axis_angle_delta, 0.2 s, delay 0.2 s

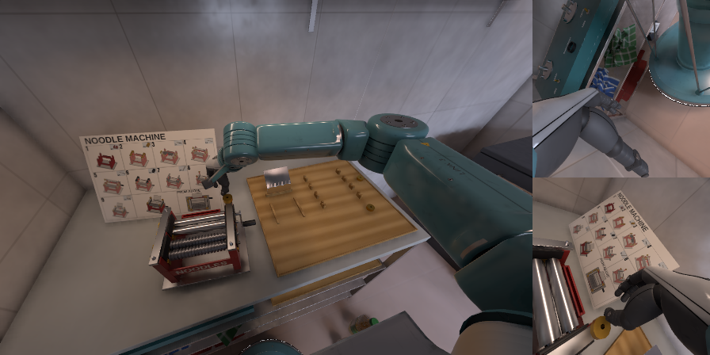R 536 -7 973, 1 0 -100, 91 41 1, 29, tips 24 29 123, 24 73 126, 6 73 125. L 25 337 609, -38 27 -89, -88 21 43, 96, tips 15 12 123, 21 -106 124, 4 -106 125. Base. Head -17 43. Camera 151 -23 1358, 69 -22 -69, -30 -95 0

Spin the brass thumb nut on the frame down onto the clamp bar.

right position: -3.0 0.1 -0.2; rotation: 0.01 0.02 1.00 11.4; gripper: 3.8; thumb: -1.3 -1.0 0.1; index: 0.0 0.0 0.0; middle: 0.0 0.1 0.0
left position: 0.0 -0.1 0.0; rotation: 0.99 -0.14 -0.07 0.1; thumb: 0.0 0.0 0.0
base: 0.0 0.0 0.0
